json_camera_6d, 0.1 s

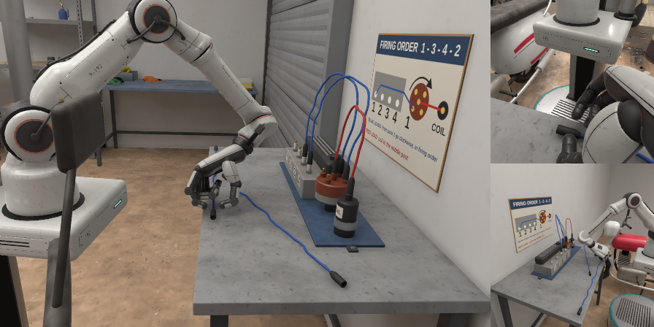R -86 126 1013, 0 98 -21, -100 -2 -7, 14, tips 24 41 154, 25 92 157, 9 62 105, -14 57 94, -30 55 84. Base. Camera 474, 4 -94 -33
{"arm": {"position": [-0.086, 0.126, 1.013], "rotation": [0.071, -0.213, -0.974, -0.998, -0.015, -0.069], "gripper": 0.014, "thumb": [0.024, 0.041, 0.154], "index": [0.025, 0.092, 0.157], "middle": [0.009, 0.062, 0.105], "ring": [-0.014, 0.057, 0.094], "little": [-0.030, 0.055, 0.084]}, "base": [0.000, 0.000, 0.000]}

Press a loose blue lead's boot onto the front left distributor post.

{"arm": {"position": [-0.089, 0.130, 1.014], "rotation": [0.079, -0.214, -0.974, -0.997, -0.013, -0.078], "gripper": 0.014, "thumb": [0.025, 0.042, 0.154], "index": [0.025, 0.092, 0.157], "middle": [0.009, 0.062, 0.105], "ring": [-0.014, 0.057, 0.094], "little": [-0.030, 0.055, 0.084]}, "base": [0.000, 0.000, 0.000]}
